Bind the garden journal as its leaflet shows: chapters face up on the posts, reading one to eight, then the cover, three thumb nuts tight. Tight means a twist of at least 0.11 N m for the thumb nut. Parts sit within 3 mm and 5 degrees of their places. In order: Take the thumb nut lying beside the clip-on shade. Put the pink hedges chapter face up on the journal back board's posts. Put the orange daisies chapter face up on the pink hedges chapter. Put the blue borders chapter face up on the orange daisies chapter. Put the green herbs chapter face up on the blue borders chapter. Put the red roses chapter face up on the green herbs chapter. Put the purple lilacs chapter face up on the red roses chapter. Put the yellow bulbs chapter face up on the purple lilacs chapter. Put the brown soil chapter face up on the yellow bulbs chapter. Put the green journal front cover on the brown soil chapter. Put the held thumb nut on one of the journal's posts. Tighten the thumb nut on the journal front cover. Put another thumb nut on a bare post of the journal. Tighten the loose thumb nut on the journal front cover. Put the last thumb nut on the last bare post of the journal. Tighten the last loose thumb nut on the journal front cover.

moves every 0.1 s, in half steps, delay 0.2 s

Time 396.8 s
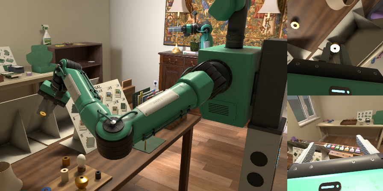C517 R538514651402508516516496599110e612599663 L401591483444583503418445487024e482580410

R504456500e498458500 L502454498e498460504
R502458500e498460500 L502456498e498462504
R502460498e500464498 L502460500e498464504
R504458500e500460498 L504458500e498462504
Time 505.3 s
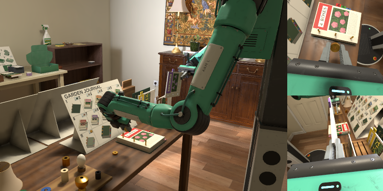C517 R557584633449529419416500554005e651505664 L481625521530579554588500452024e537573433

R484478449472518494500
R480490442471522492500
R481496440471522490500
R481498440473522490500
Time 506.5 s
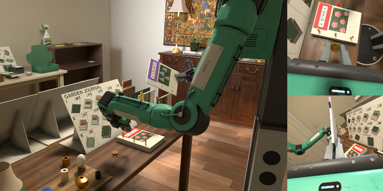C517 R544577600418496443450552569005e666527646 L481625521530579554588500452024e537573433

R483536440473522490500e512572421
R485544439473522490500
R485546441473520490500
R485546441473520490500
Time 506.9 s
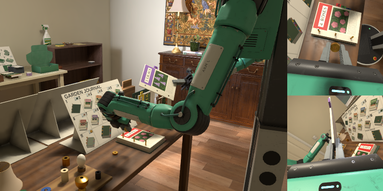C517 R540584587409492459466570562005e669542630 L481624521530579554588500452024e537573433

R483546440471522490500
R485548441471522490500
R485548441473520490500
R484550443473520490500
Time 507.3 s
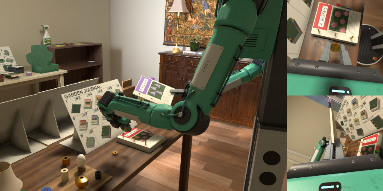C517 R536593576404492474479583551005e671556608 L481625521530579554588500452024e537573433

R482558448473520490500
R480566452475520490500e471530406
R477578458475518490500
R475588464477518490500
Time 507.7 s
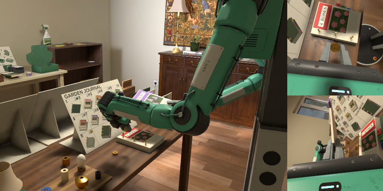C517 R532605564400496491493594535005e668565583 L481625521530579554588500452024e537573433

R473590466479516490500
R473582466483514493500
R480562472488510495500
R487538481492504497500
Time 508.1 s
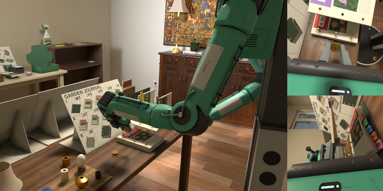C517 R526624556400503505504598517005e658571565 L481625521530579554588500452024e537573433

R495516492
R502504498
R502498500500500500500
R502498500
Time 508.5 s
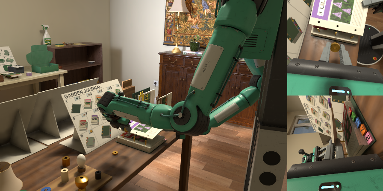C517 R522634551401506509507599511005e650574559 L481625521530579554588500452024e537573433

hold
R500498498
R496498494
R495498492
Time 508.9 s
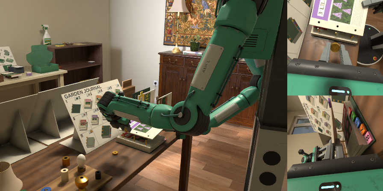C517 R522634551401507509508599511005e650574559 L481625520530579554588500452024e537573433

R495500492
R496500494
R496498494
R497498492
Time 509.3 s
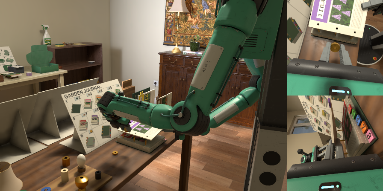C517 R521634549401507509508599511005e649574558 L481625521530579554588500452024e537573433

R497500492
R496502494
R498502496
R500504498
